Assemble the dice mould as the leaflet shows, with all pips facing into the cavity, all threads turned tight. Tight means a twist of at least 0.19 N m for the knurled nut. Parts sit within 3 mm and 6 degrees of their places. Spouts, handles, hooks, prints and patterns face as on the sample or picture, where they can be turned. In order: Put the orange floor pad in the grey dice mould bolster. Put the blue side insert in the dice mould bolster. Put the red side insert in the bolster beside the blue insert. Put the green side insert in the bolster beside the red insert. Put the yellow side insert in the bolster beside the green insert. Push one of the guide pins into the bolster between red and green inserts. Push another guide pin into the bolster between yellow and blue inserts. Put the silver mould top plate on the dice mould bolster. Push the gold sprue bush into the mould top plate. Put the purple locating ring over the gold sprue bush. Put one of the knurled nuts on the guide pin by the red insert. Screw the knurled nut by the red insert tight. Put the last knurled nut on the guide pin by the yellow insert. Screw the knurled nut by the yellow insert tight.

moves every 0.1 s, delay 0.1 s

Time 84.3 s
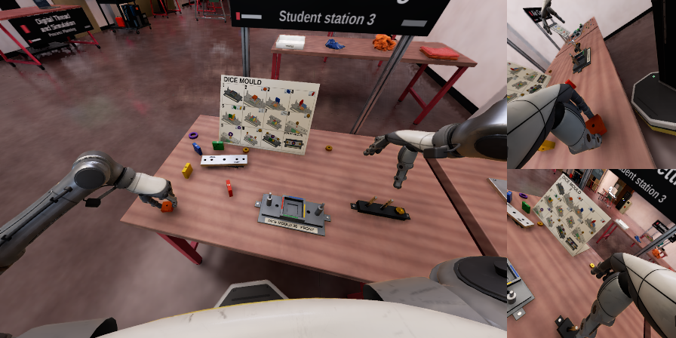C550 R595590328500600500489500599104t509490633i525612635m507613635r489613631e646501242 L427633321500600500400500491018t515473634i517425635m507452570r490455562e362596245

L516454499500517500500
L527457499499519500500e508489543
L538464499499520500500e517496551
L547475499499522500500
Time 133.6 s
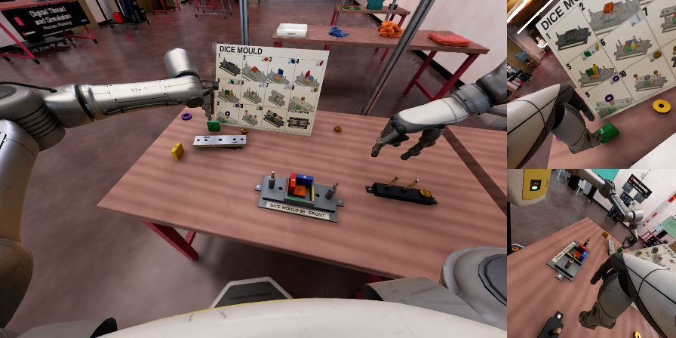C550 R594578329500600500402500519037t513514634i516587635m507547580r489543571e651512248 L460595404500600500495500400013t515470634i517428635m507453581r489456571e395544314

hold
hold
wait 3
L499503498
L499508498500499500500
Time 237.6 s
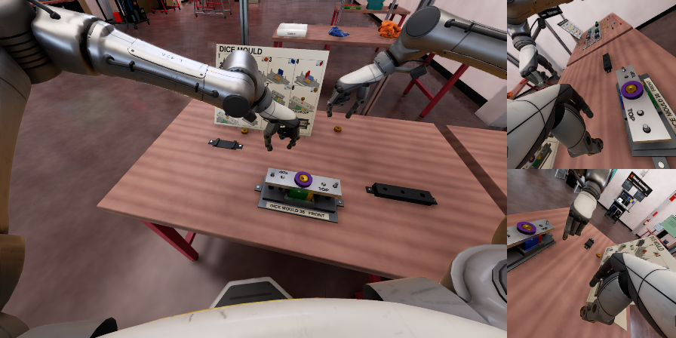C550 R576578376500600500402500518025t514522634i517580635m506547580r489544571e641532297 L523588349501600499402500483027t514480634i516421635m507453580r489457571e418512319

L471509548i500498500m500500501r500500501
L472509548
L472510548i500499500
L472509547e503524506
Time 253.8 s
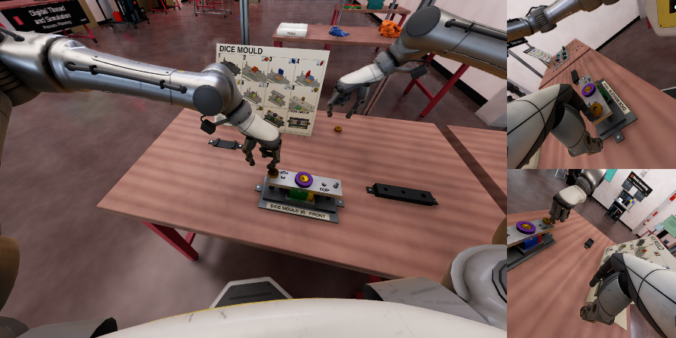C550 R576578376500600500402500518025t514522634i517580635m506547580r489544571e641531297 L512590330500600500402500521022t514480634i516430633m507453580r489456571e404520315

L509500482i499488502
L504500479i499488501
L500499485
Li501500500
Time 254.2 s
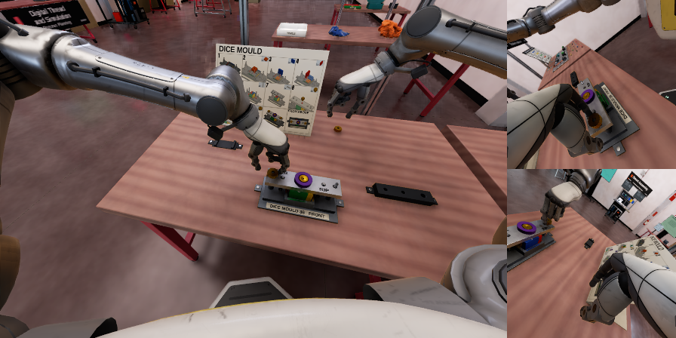C550 R576578375500600500402500518025t514522634i517580635m506547580r489544571e641531297 L515590325500600500402500521029t514480634i515415635m507453580r489456571e407518316

hold
Li501502500
Li501503500
Li501504500
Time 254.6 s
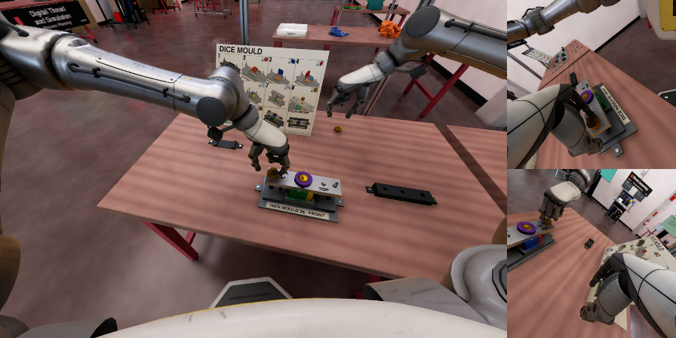C550 R576578376500600500402500518025t514522634i517580635m506547580r489544571e641532297 L515590325500600500402500521030t514480634i516415635m507453580r489456571e407518316

L495499493i500505500
L491500489i500505500
L487500490i501506500
L485500494i501508500
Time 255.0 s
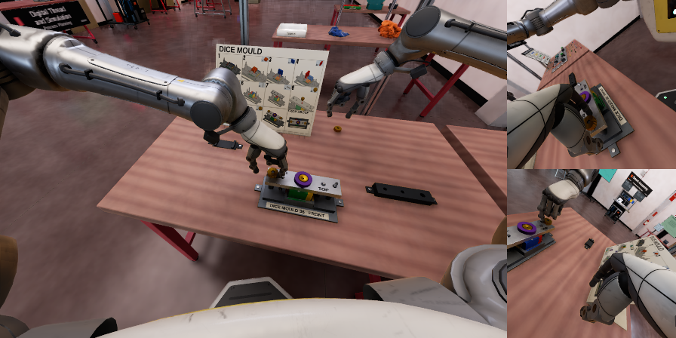C550 R576578376500600500402500518025t514522634i517580635m506547580r489544571e641531297 L513590323500600500402500521030t514480634i516414636m507453580r489456571e405517316

L483500501i501509500
L484500507i500510499
L489500514i499509499
L495500518e500503501
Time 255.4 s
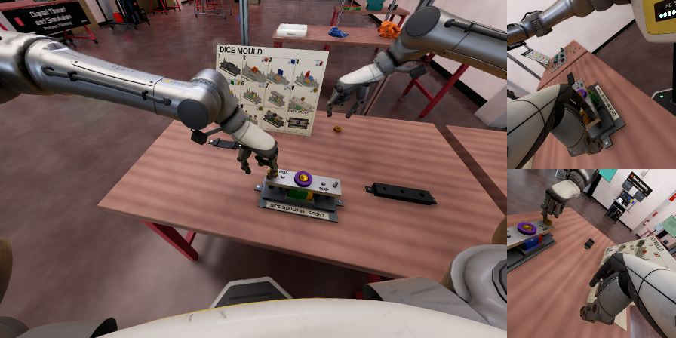C550 R576578376501600500402500518025t514522634i517580635m506547580r489544571e641532298 L507591325500600500402500522025t514480634i518424635m507453580r489456571e400519314

L503500517
L509499512i498498500
L513499506i498495500
L515499501i498492501
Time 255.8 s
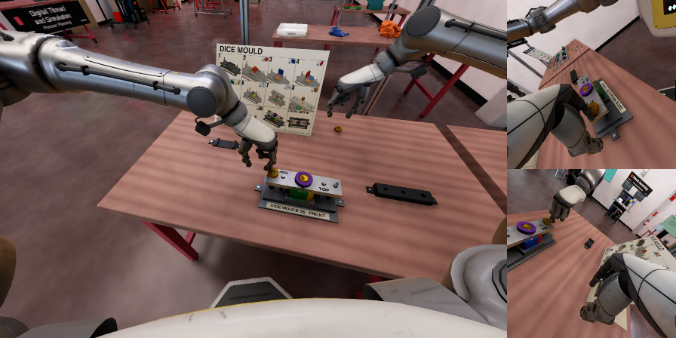C550 R576578376500600500402500518025t514522634i517580635m506547580r489544571e641531297 L509590330500600500402500521023t514480634i517428635m507453580r489456571e402519314

L514500494i498489501
L514500489i498485502
L515500488i498480503
L517500486i498474503
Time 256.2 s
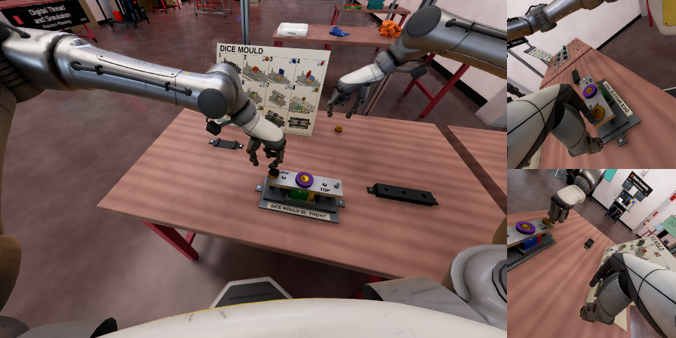C550 R576578375501600500402501518025t514522634i517580635m506547580r489544571e642531296 L514590330500600500402500520019t514480634i517437632m507453580r489456571e407519315

L515502481i497468504
L512503477t501496500i497481506
L507505477t501492500i497487506e506499502
L504506478t501492500i498491505
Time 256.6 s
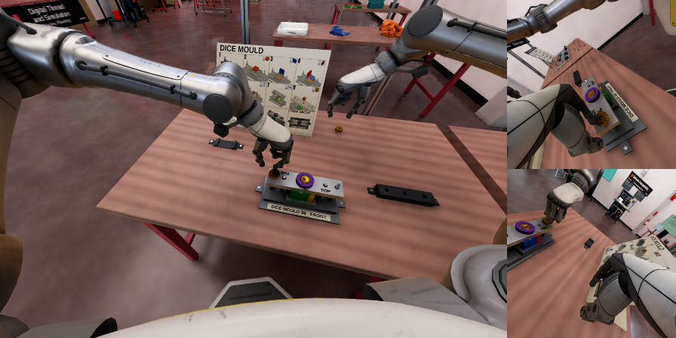C550 R576578375501600500402501518025t514522634i517580635m506547580r489544571e642531295 L518589327501600502402501520014t514476634i518440632m507453580r489456571e410516315

Lt501493500i499494504
Lt501493500i499493504
Lt501494500i499494504
Lt501494500i499495503
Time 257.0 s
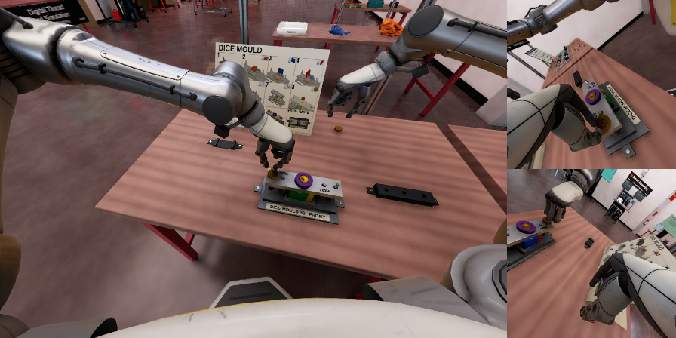C550 R576578374500600500402500518025t514522634i517580635m506547580r489544571e642531294 L518589327501600503402501520003t516467634i518444633m507453580r489456571e410515315

Lt501494500i499496503
Lt501494500i499498503
Lt501495500
Lt501495500i500500501
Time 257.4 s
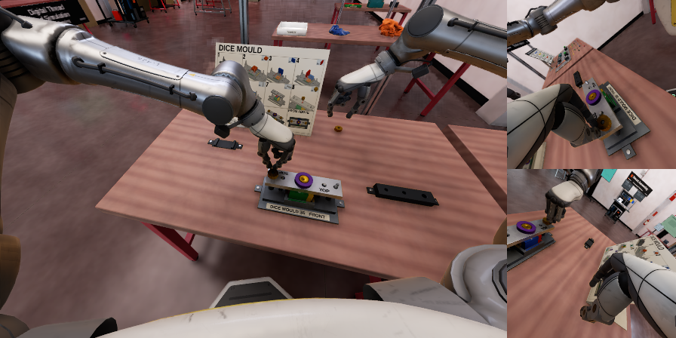C550 R576578374500600500402500518025t514522634i517580635m506547580r489544571e641531295 L519589327501600503402501520000t517461635i518446635m507453580r489456571e410515315

Lt501494500i500499501
Lt501494500
Lt501489497i501507498m500500499r500500499
Lt502480493i503515494m500500496r500500497
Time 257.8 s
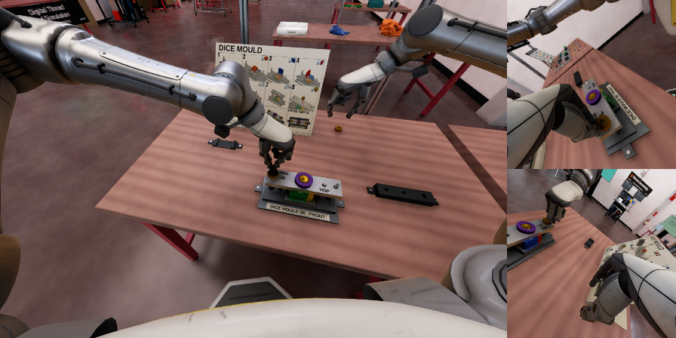C550 R576578375500600500402500518025t514522634i517580635m506547580r489544571e641531295 L519589327501600503402501520000t517459636i518446635m507453580r489456571e410515315

Lt502480492i503516493
Lt501489497i501507498m500500497r500500497
Lt501486495i501510496m500500497r500500497
Lt502484495i502511496m500500497r500500497
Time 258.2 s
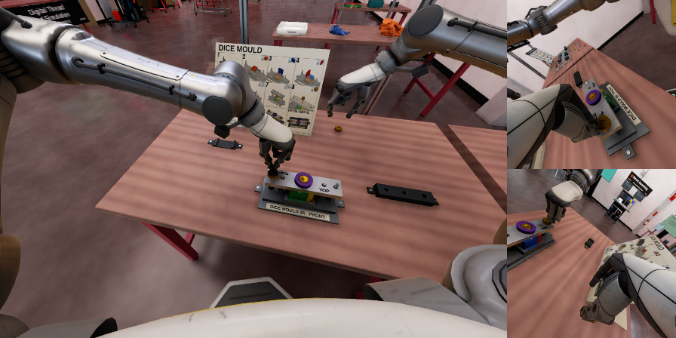C550 R576578374500600500402500518025t514522634i517580635m506547580r489544571e641531295 L518589327501600503402501520000t517458635i518447635m507453576r489456568e410515315

Lt501496499i500498500m500500499r500500499
Lm500500503r500500502
L497508482m500500505r500500504
L498506487r500500504
L498503492m500500503
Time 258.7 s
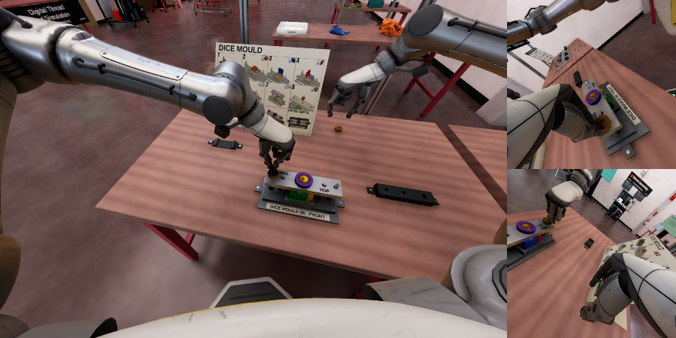C550 R576578374500600500402500518025t514522634i517580635m506547580r489544571e641531295 L519589327501600503402501520000t517459635i518447635m507453577r489456569e410515315

L499500496t500502500i499492502
L500497499t498513499i498481502r500500501
L500495499t497520499i499479501m500500501
L500494499i498473500
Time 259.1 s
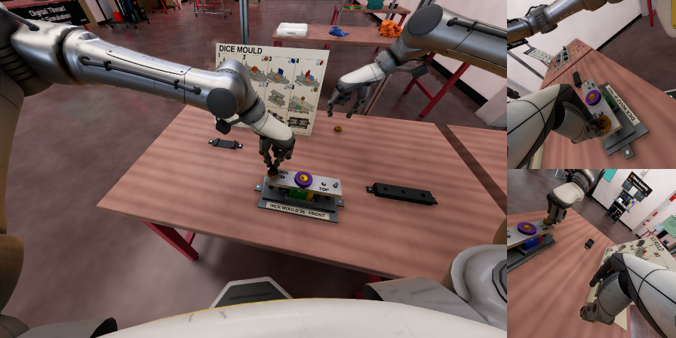C550 R576577375500600500402500518025t514522634i517580635m506547580r489544571e641531297 L519588329500600501402500521000t516462635i518443636m507453579r489456570e411517318

L499496495i499485498
L498497491i499493499
L497498488
L497499488i500501500
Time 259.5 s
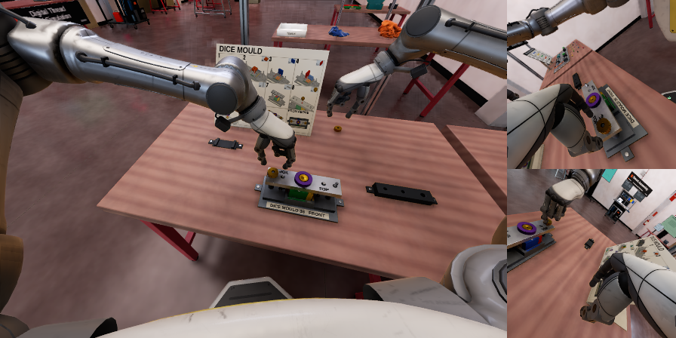C550 R576578376500600500402500518025t514522634i517580635m506547580r489544571e641531297 L519587327500600500402500521027t514479635i516418635m507453580r489456571e411516317

L498500492
hold
hold
hold
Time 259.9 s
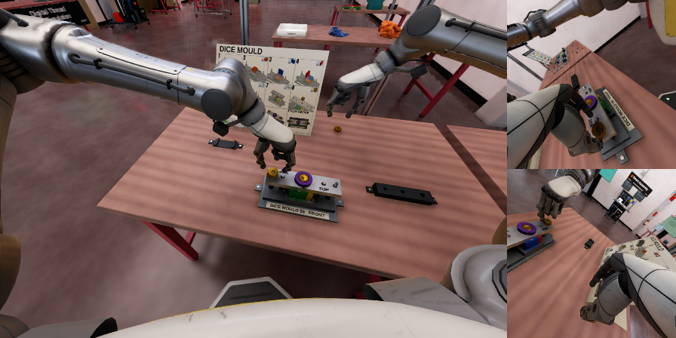C550 R576578376500600500402500518025t514522634i517580635m506547580r489544571e641531297 L518587325500600500402500521027t514479634i516419635m507453580r489456571e410516317

hold
hold
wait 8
L499502499
L499505499
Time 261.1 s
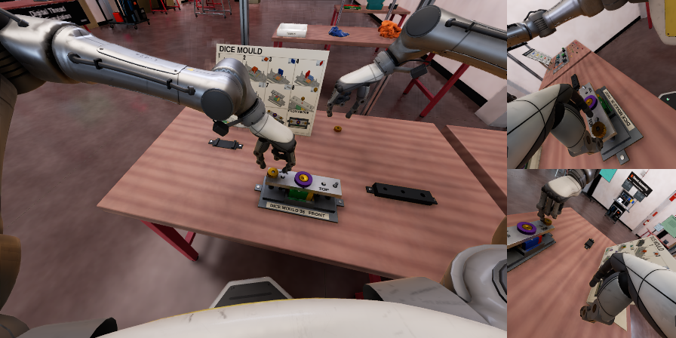C550 R576578376500600500402500518025t514522634i517580635m506547580r489544571e641531297 L518587325500600500402500521027t514479634i516419635m507453580r489456571e410516317

L499508499e503502502
L499508499e504502502
L500507499e503503502
L500505498e501504502
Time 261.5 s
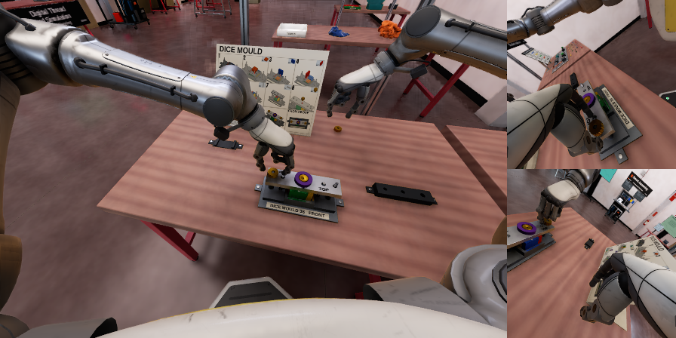C550 R576578376500600500402500518025t514522634i517580635m506547580r489544571e641531297 L518590325500600500402500521027t514479634i516419635m507453580r489456571e411516317

L499502499e501504502
Le500502501
hold
Lt501497499i500499500
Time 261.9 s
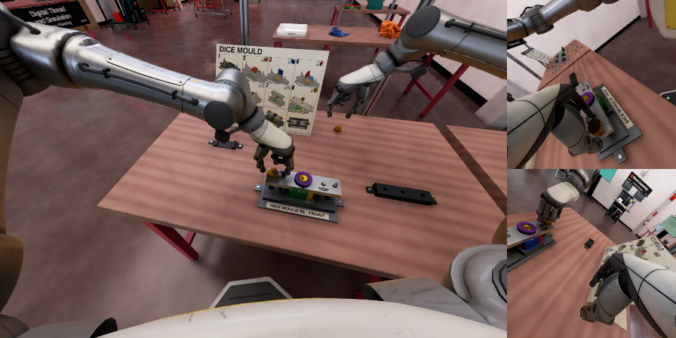C550 R576578376500600500402500518025t514522634i517580635m506547580r489544571e641531297 L518591325500600500402500521027t514479634i516419635m507453580r489456571e411517318

Lt501494500
Lt501495500
Lt501496500
Lt501496500
Lt501496500
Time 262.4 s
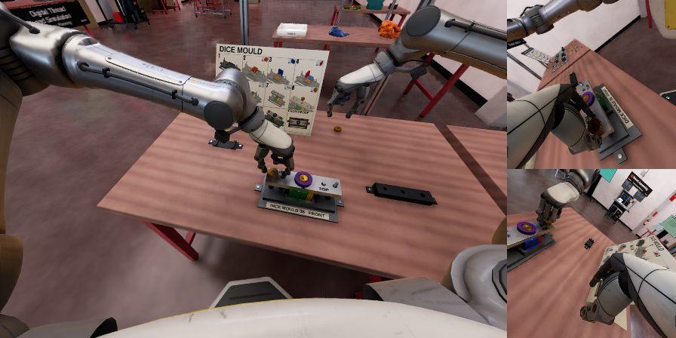C550 R576578376500600500402500518025t514522634i517580635m506547580r489544571e641531297 L518591325500600500402500521022t515474634i516418635m507453580r489456571e411517318

hold
Lt500501500i500501500
Lt500495498i500507499m500500499
Lt501486496i501515497m500500496r500500497
Lt502477493i503523495
Lt502477493i503524495m500500497r500500497
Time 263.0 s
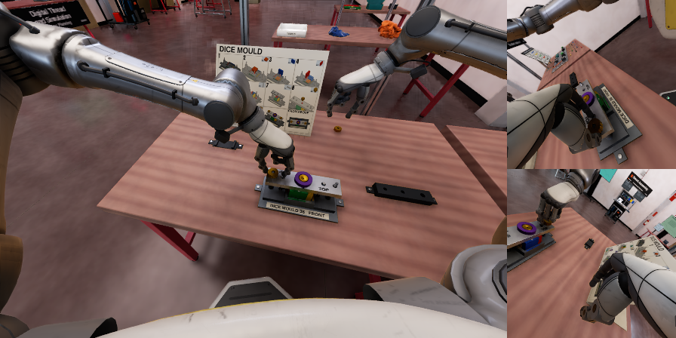C550 R576578376500600500402500518025t514522634i517580635m506547580r489544571e641531297 L518591325500600500402500521018t515470634i516419635m507453579r489456570e411517318

L499500498t502477493m500500497r500500497
Lt502478493i503524494m500500497r500500497
Lt502478493m500500497r500500497
Lt502477493m500500497r500499497
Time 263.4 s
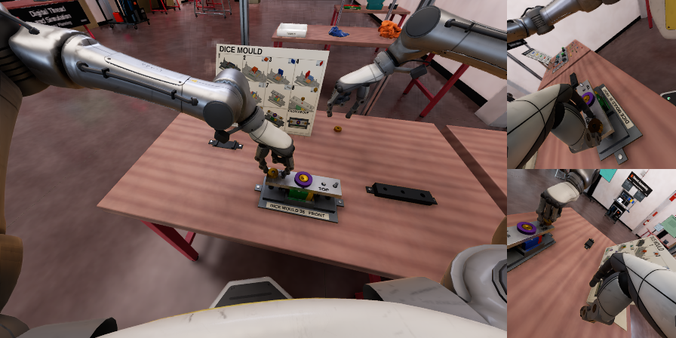C550 R576578376500600500402500518025t514522634i517580635m506547580r489544571e641531297 L518591325501600500402501521017t515470634i516420635m507453574r489456565e411517317

Lt502477493m500500497r500499497
Lt502477493m500500497r500499497
Lt502477493m500500497r500499498
Lt502477493m500499498r500499498
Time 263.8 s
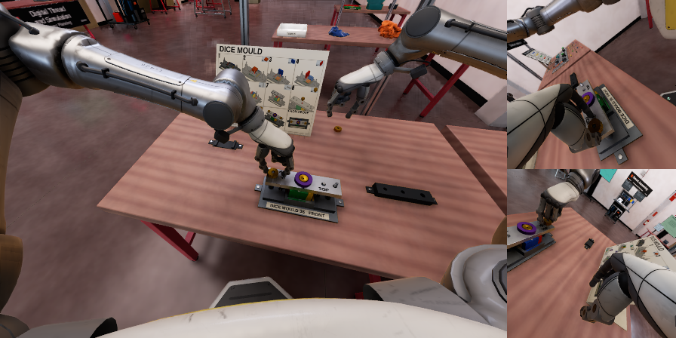C550 R576578376500600500402500518025t514522634i517580635m506547580r489544571e641531297 L518591325501600500402501521017t515470634i516420635m507453570r489455562e410517317

Lt502477493m500499498r500499499
Lt502477493
Lt502478493
Lt502478493
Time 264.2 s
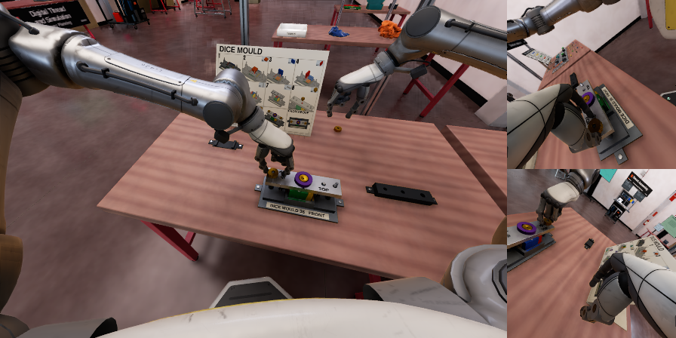C550 R576578376500600500402500518025t514522634i517580635m506547580r489544571e641531297 L518591325501600500402501521018t515470634i516420635m507452568r489454560e410517317

Lt502478493
Lt502477493
Lt502477493
Lt502478493
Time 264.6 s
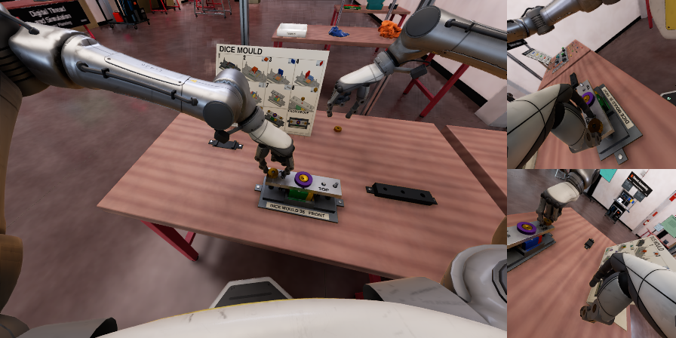C550 R576578376500600500402500518025t514522634i517580635m506547580r489544571e641531297 L518591325501600500402501521018t515470634i516420635m507452568r489454560e410517317

Lt502478493
Lt502478493
Lt502477493
Lt502477493
Lt502478493
Lt502478493
Lt502478493
Lt502477493
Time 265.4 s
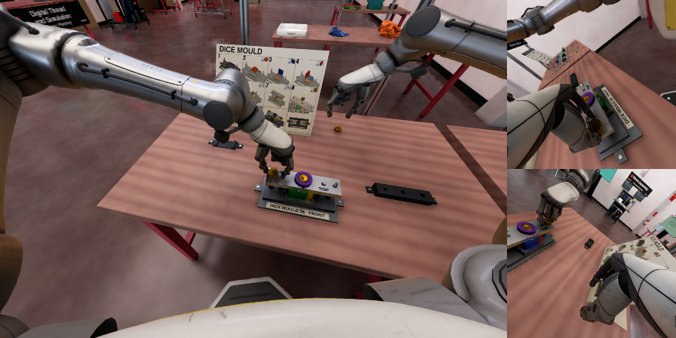C550 R576578376500600500402500518025t514522634i517580635m506547580r489544571e641531297 L518591325501600500402501521018t515470634i516420635m507452568r489454560e410517317

Lt502477493
Lt502477493
Lt502478493
Lt502478493
Lt502478493
Lt502477493
Lt502477493
L500500498501500501500t502476492i502517495
Lt502476492
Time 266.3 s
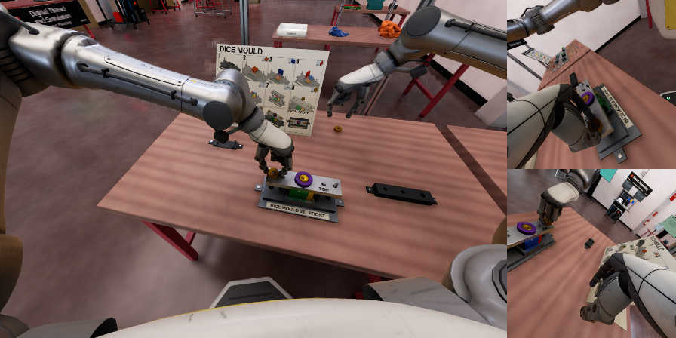C550 R576578376501600500402500518025t514522634i517580635m506547580r489544571e641531297 L518591325501600500402501521012t515468634i517429634m507452568r489454560e411517317

Lt502476492
Lt502476492
Lt502476492
Lt502476492
L500499498500502500500t502476492
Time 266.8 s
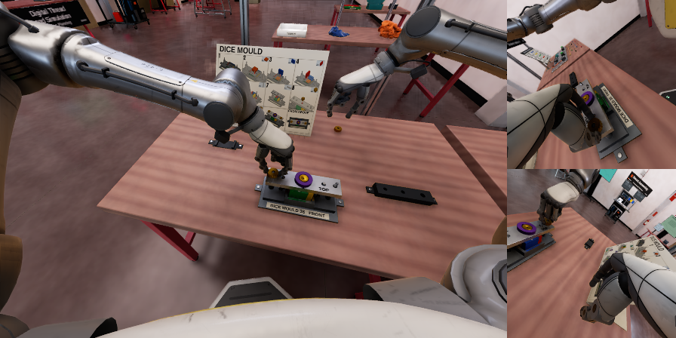C550 R576578376500600500402500518025t514522634i517580635m506547580r489544571e641531297 L518591325500600501402500521012t515468634i517429634m507452568r489454560e411516317

L500500498500512500500t502476492
L500500498500522500500t502476492
L500500498500528500500t502477492
L501500498500530500500t502477492
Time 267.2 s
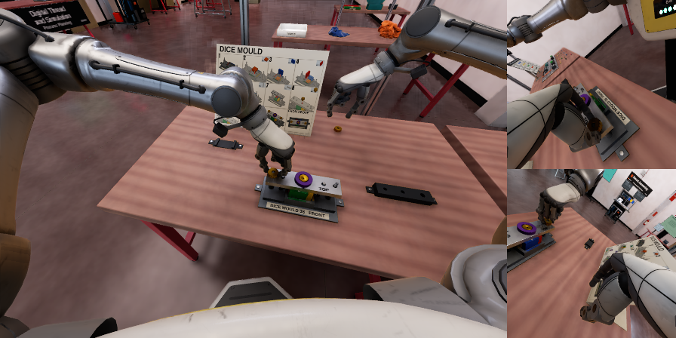C550 R576578376501600500402500518025t514522634i517580635m506547580r489544571e641531297 L518591325500600501411500545011t516467634i516428634m507452568r489454560e413524320

L501500498500531500500t502478493
L500499499500500500500t502478493
L499499498t501478493
Lt501478493
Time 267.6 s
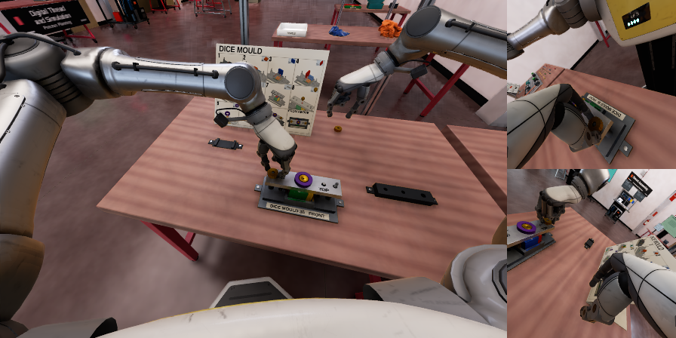C550 R576578376500600500402500518025t514522634i517580635m506547580r489544571e641531297 L518591325500600501416500554011t516467634i517428634m507452568r489454560e414527321

Lt501478492
Lt501478492
Lt501478492
L499499497500505500500t501478493e505502502
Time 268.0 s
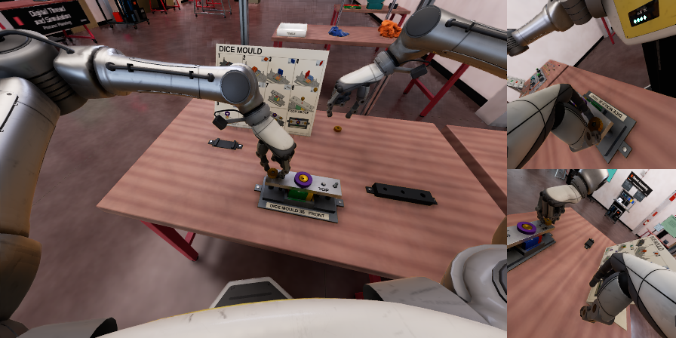C550 R576578376500600500402500518025t514522634i517580635m506547580r489544571e641531297 L518591325500600501416500554011t516467634i517428634m507452568r489454560e414528321

L499499497500512500500t501478493e511507505
L499499497500513500500t501478493
Lt501479493i504519494
L498499497500503500500t501479492
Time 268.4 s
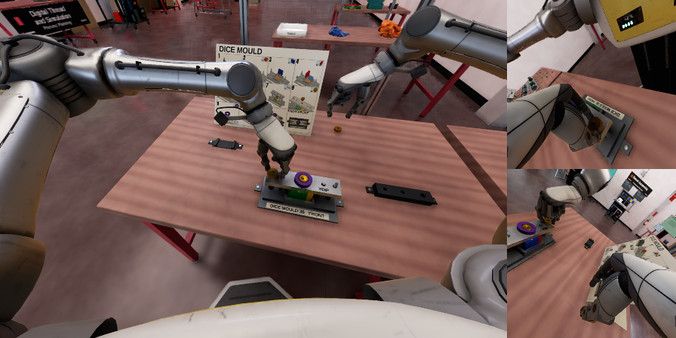C550 R576578376500600500402500518025t514522634i517580635m506547580r489544571e641531297 L518591325500600501423500564011t516467634i516428634m507452568r489454560e416529322

Lt500479493
Lt500479493
L499499498500500500500t500479493i503520494
Lt500479493
Lt500479493
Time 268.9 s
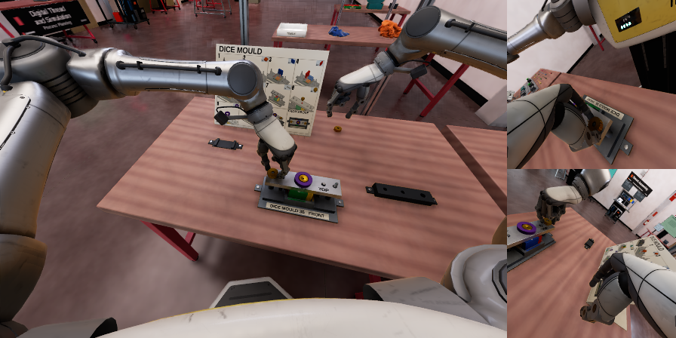C550 R576578375500600500402500518025t514522634i517580635m506547580r489544571e641531297 L518591325501600501423500564011t516466634i516427634m507452568r489454560e416530323

Lt500479493
Lt500480493
L499499499500500500500t500480493
Lt500480493
Lt499480493
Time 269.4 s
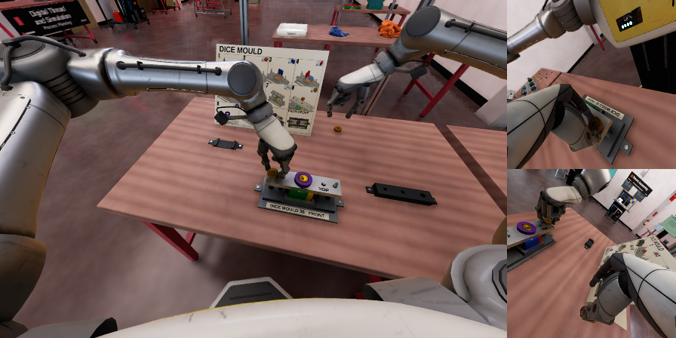C550 R576578376500600500402500518025t514522634i517580635m506547580r489544571e641531297 L518591326501600501423500564011t516466634i516427634m507452568r489454560e417530323

Lt499480493
L499499498t499487496i502513497
L499499497t500497499i501503499
L498499496500502501500t500501500i500499500
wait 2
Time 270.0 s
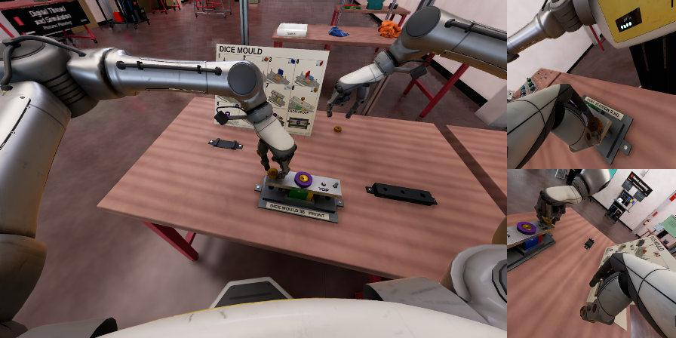C550 R576578376500600500402500518025t514522634i517580635m506547580r489544571e641531297 L518591325500600500424500565014t515469634i516425634m507452568r489454560e417530323

Lt500500499i500499500
Lt500502500i500497500
Li500497500
Li500499500
Lt499503500m500501504r500501503
Lt499505500i500500501m500501506r500502506
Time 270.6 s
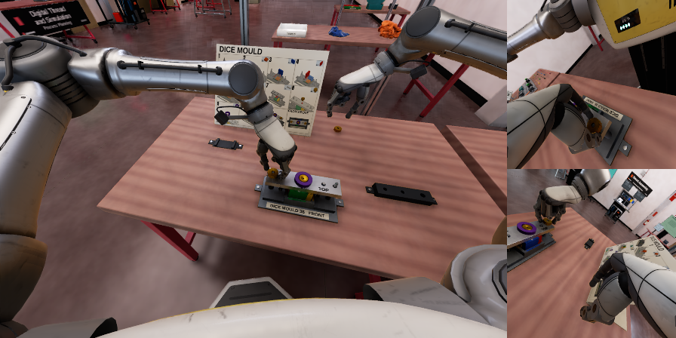C550 R576578376500600500402500518025t514522634i517580635m506547580r489544571e641531297 L518591325500600500424499565018t515471634i516422634m507452568r489454560e417530323

Lm500500506r500503507
Lm500500507r500501506
Lm500500506r500500505
Lt500501500m500501504
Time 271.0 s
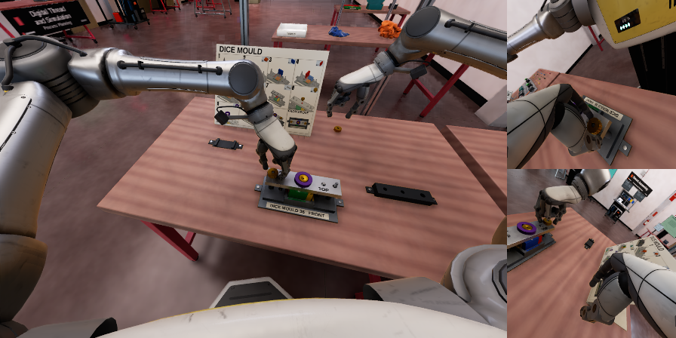C550 R576578376500600500402500518025t514522634i517580635m506547580r489544571e641531297 L518591325500600500424499565022t514476634i516422635m507453575r489457568e417530323

Lm500500502r500500502
Lm500500502
R500500500 L499498499
R503503504500498500500 L499493499
R508508511500496500500 L497485498501499499500
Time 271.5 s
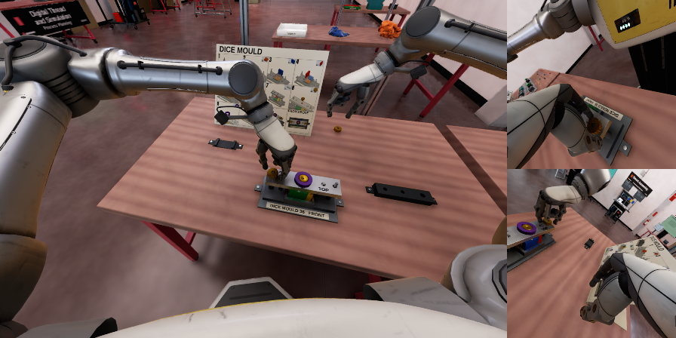C550 R576578376500600500402500518025t514522634i517580635m506547580r489544571e641532298 L518591325500600500424499565023t514476634i516422636m507453580r489456571e417529323

R514513519500494500500 L491475496501495499500
R519519525500491500500 L481469493500491500500e477478487
R523523531500488499500 L465471488499485500500e460475477
R525526534500486499500 L456477484499482500500e448478469
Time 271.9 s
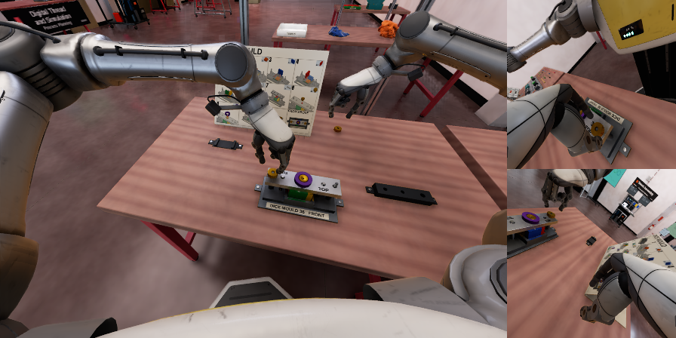C550 R583585385500600500400500507025t514522634i517580635m506547580r489544571e635538307 L512581323500600501419499558023t514476634i516422636m507453580r489456571e406521317

R524527534501486499500 L455487484499483500500e450486468
R522526530501487499500 L464496487499488500500e463493474
R518525524500490499500 L479504491499493500500
R513521516500493499500 L490507495
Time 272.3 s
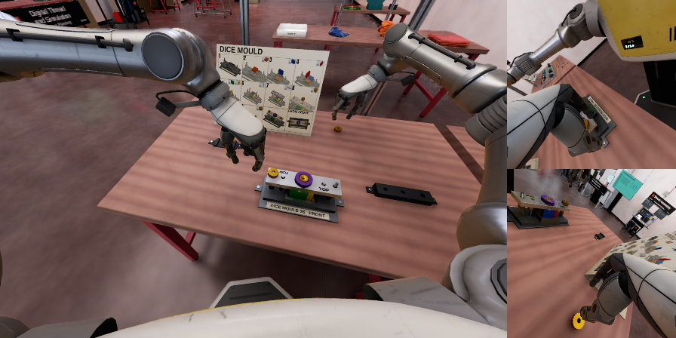C550 R593596399499600500401499488025t514522634i517580635m506547580r489544571e621546321 L497576318500600501408500539023t514476634i516422636m507453580r489456571e391516306

R508515509501495498500 L497504498500499500500
R504509503 L499501498
R500504500
R499502499
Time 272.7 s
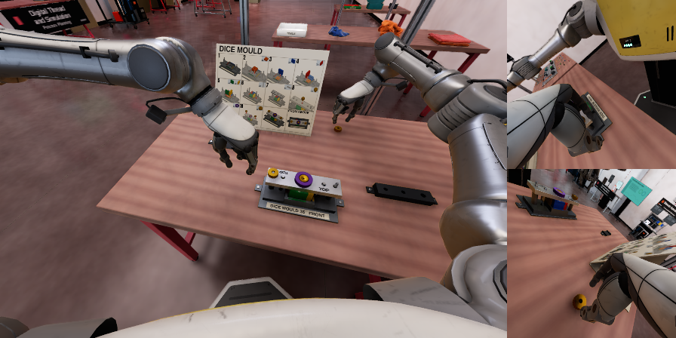C550 R596602403500600500402500482025t514522634i517580635m506547580r489544571e616548325 L495578317500600500407500538023t514476634i516422636m507453580r489456571e389517305

R499500499500500500500 L499499499
hold
hold
hold
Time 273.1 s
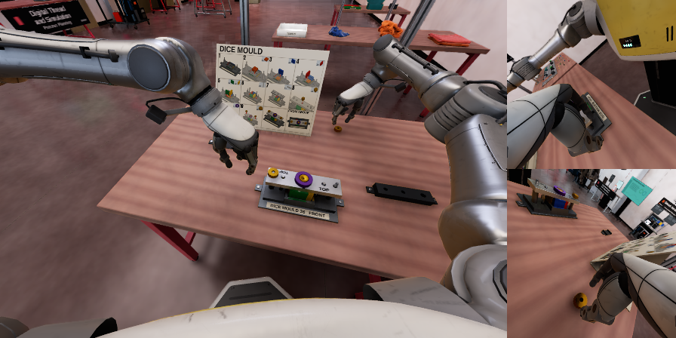C550 R596603403500600500402500482025t514522634i517580635m506547580r489544571e615548325 L495578317500600500407500538023t514476634i516422636m507453580r489456571e389517305

hold
R499499498
hold
R498499498
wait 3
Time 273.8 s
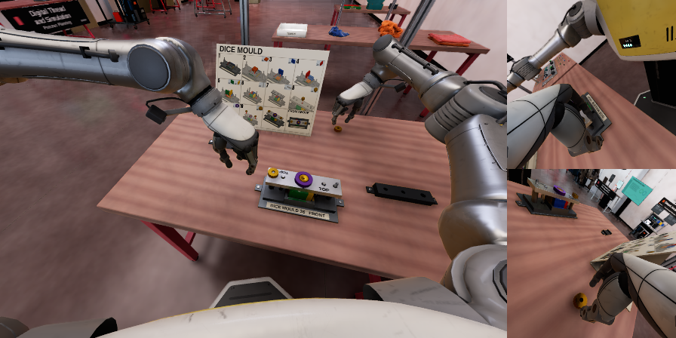C550 R596603403500600500402500482025t514522634i517580635m506547580r489544571e615549325 L495578317500600500407500538023t514476634i516422636m507453580r489456571e389517305

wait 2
R499502497
R498506497
R498510498
R498512499
R499513498
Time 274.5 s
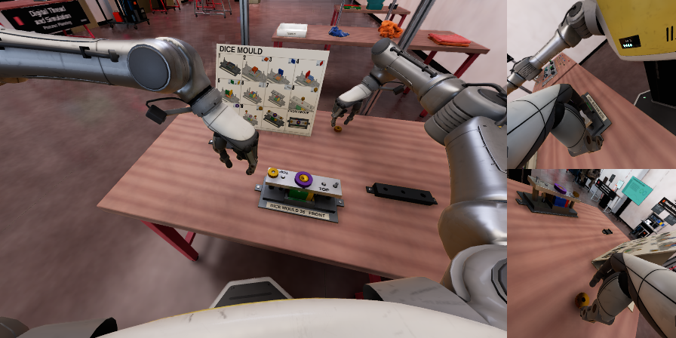C550 R595606403500600500402500482025t514522634i517580635m506547580r489544571e615551325 L495578317500600500407500538023t514476634i516422636m507453580r489456571e389517305

R499511498
R499507498
R499504498
R499502498
